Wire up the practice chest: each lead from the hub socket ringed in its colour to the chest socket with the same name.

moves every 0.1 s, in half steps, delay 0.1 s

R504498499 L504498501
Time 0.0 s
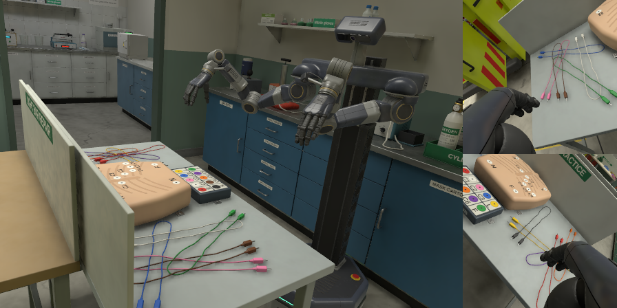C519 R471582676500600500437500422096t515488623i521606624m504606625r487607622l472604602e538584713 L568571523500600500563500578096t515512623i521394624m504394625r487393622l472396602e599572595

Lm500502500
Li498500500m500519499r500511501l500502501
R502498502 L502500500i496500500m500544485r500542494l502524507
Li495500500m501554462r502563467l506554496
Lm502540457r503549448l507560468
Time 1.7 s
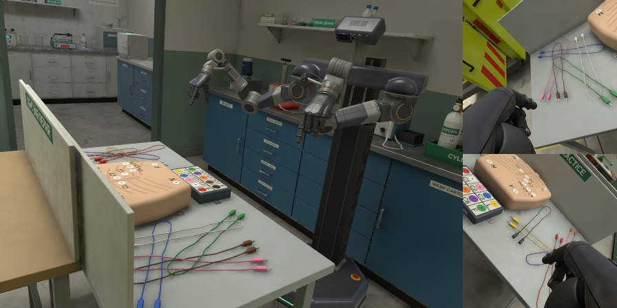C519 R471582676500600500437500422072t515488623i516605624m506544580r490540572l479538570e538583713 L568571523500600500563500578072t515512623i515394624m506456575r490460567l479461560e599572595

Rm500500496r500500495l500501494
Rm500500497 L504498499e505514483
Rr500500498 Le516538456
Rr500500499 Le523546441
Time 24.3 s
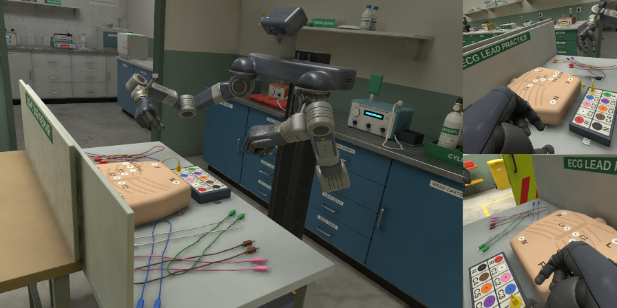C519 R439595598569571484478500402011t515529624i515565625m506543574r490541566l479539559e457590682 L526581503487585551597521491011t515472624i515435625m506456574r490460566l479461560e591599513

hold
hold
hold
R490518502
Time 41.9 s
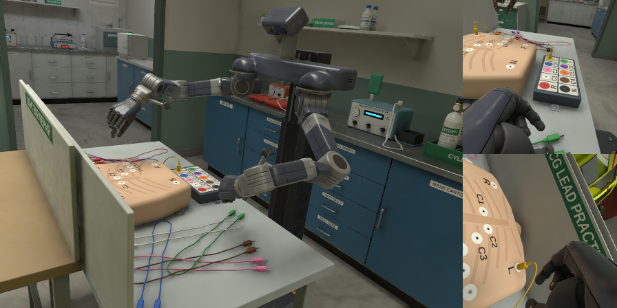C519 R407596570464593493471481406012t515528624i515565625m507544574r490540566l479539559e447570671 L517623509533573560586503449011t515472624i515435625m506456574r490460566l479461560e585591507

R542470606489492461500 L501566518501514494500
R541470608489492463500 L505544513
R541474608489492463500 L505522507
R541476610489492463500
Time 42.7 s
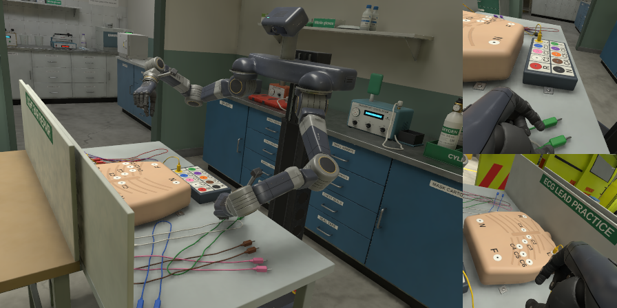C519 R426586615518595474473480406012t515528624i515565625m507544574r490540566l479539559e464580703 L518636512541571557581500441011t515472624i515435625m506456574r490460566l479461560e578595509

R530484586489492465500e529514523
R525486571492492471500e519508515
R520490551494494481500e515502514
R513494536498496488500e510500510
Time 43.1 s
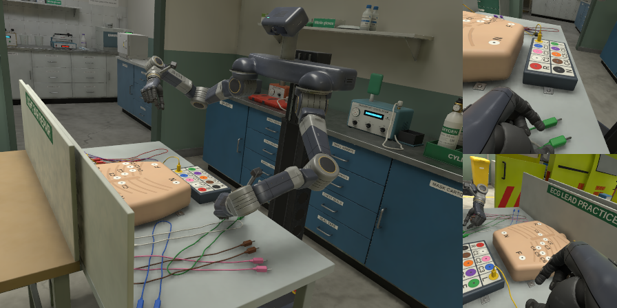C519 R433582632540586469473479406012t515528624i515565625m507544574r490540566l479539559e472583710 L518636512541571557581500441011t515472624i515435625m506456574r490460566l479461560e578594509

R508496519
hold
R502498502
hold
L502500502
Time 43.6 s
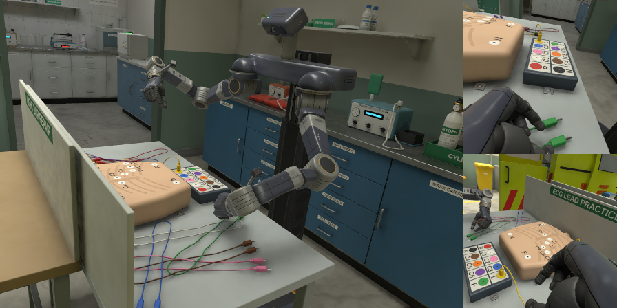C519 R435581636544585469474479406012t515528624i515565625m507544574r490540566l479539559e473583711 L518636512541571557581500441011t515472624i515435625m506456574r490460566l479461560e578595509

hold
R504500499
R504500497
hold
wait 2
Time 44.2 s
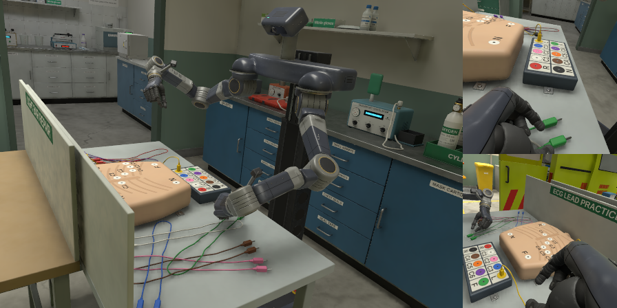C519 R435581635544585470474480406012t515528624i515565625m507544574r490540566l479539559e473583711 L518636512541571557581500441011t515472624i515435625m506456574r490460566l479461560e578595509

L505508507500496500500
L511518514500494498500
L515522517500492498500
L515522517498490500500
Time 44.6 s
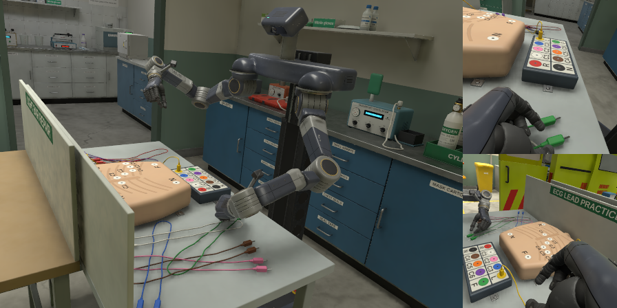C519 R435581635544585469474480406012t515528624i515565625m507544574r490540566l479539559e473583711 L519639514540570559583499445011t515472624i515435625m506456574r490460566l479461560e582598511

L513518514
L508514511
L505508507
hold
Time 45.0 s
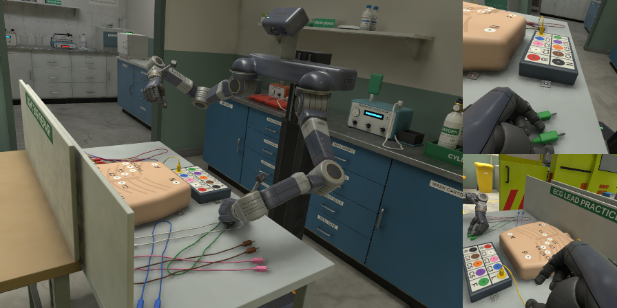C519 R435581635544585469474479406012t515528624i515565625m507544574r490540566l479539559e473583711 L521642517538571560585499447011t515472624i515435625m506456574r490460566l479461560e585600513

hold
Lt499496500i500503500
Lt499495500
Li500504500
Lt499495500i500504500
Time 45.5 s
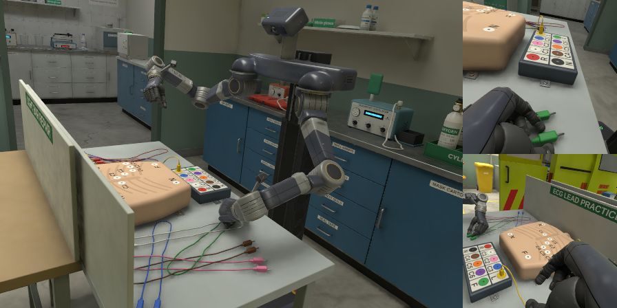C519 R435581635544585469474480406012t515528624i515565625m507544574r490540566l479539559e473583711 L521642517538571559585499447007t516469624i515437625m506456574r490460566l479461560e585601513

Lt499496500i500504500
Lt499495500i500504500
Lt499495499i500504499l500500499
Lt500486495i502513495m500500497r500500497l500500498
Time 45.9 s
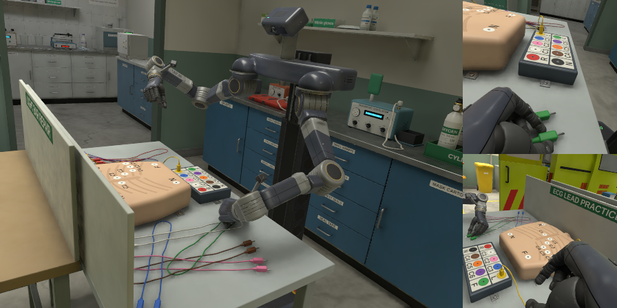C519 R435581635544585469474480406012t515528624i515565625m507544574r490540566l479539559e473583711 L521642517538571559585499447002t516466625i516441626m506456574r490460566l479461560e585601513

Lt501477490i504522490l501500497
Lt501479491i504520491m500500497r500500497
Lt500487495i502512495m500500497r500500497l501499497
Lt500490497i501509497m500500497r500500497
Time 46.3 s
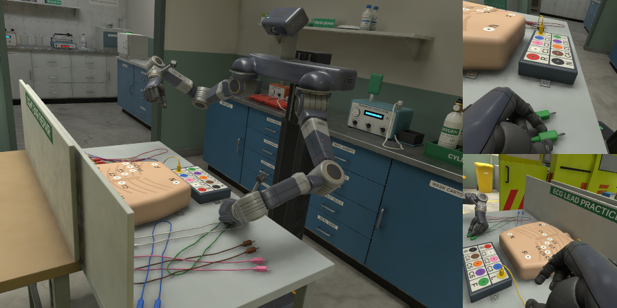C519 R435581635544585469474480406012t515528624i515565625m507544574r490540566l479539559e473583711 L521643517538571559585499447000t516464624i518442625m506456571r490460563l479461557e585601513

Lm500500497r500500497l500500498
Lm500500497r500500497l500500498
Li501511496m500500497l500500498
Lm500500497r500499497l500499498
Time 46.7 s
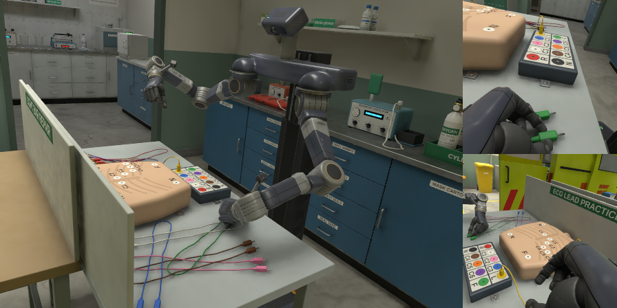C519 R435581635544585469474480406012t515528624i515565625m507544574r490540566l479539559e473583711 L521643517538571559585499447001t516464624i516441625m506456567r490460559l479460554e585601513

hold
L502500500m500499497l500499498
Lr499499499
hold
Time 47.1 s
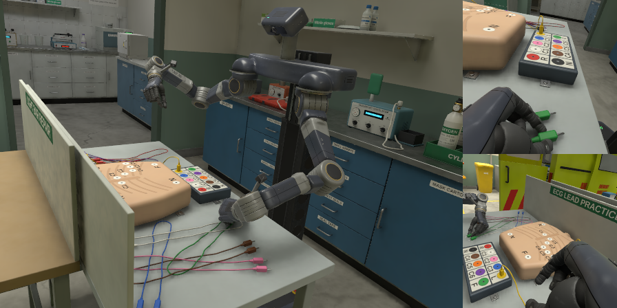C519 R435581635544585469474479406012t515528624i515565625m507544574r490540566l479539559e473583711 L521643517538571559585499447001t516464624i516441625m506455563r490459557l478459551e585601513

L502500500
Lr500498499
hold
L500488498
L497468493
L490442492498502502500e497474482
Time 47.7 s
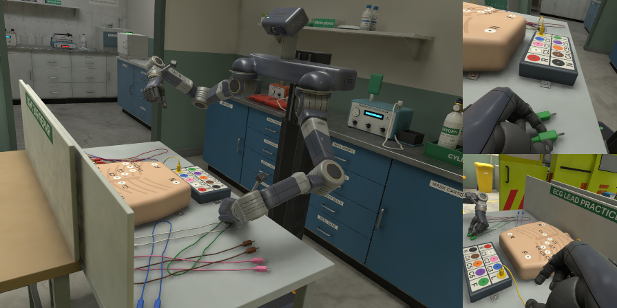C519 R435581635544585469474480406012t515528624i515565625m507544574r490540566l479539559e473583711 L521641516538571559585499447001t516464624i516441625m506455563r490457556l478459551e585600513

L484418493493504505500e498464476
L482400501484510511500e503456473
L479390516475516517500e508442468
L478390535470520522500e509440470
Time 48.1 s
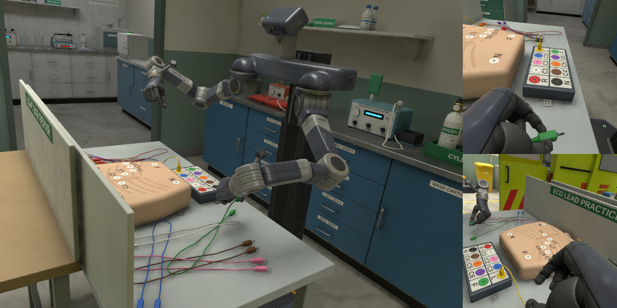C519 R435581635544585469474480406012t515528624i515565625m507544574r490540566l479539559e473583711 L516619516536581547581499441001t516464624i516441625m506455563r490457556l478459551e586589506

L479394549467522529500t501489496i502511496
L473408564467524531500t501486495i502514495
L466426580467524533500t502483494i503516494
L460446591470524534500t502481493i503518493e470476489
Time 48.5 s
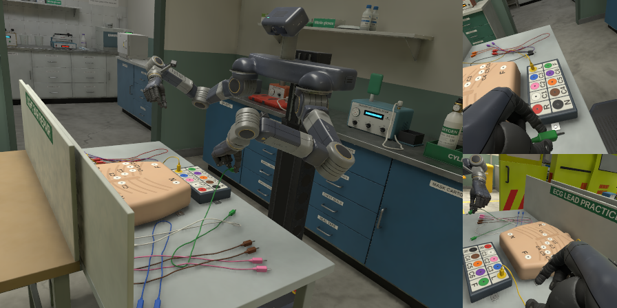C519 R435581635544585469474480406012t515528624i515565625m507544574r490540566l479539559e473583711 L510602526524594523570499429001t516464624i516441625m506455563r490457556l478459551e585583503

L456462600472522534500t503479491i504521491e462480491
L453476607475520531500t502477490i504523490e445494498
L451486609479520530500e432506505
L449494609481518530500t502478491e426502508
